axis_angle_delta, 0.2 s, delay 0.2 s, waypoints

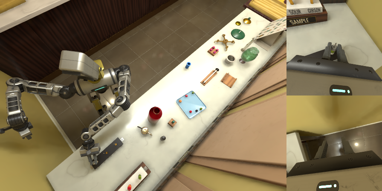R 235 -529 970, 13 -39 -91, -95 -31 0, 45. L 568 -196 928, 78 -19 -60, -23 -97 0, 19. Base. Camera 618 96 1905, -33 18 -92, 41 91 4

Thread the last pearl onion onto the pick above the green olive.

right position: 0.1 0.0 0.0
left position: 0.0 0.0 -0.9; rotation: 0.04 0.85 0.53 1.2; gripper: 1.3
base: 0.0 0.0 0.0
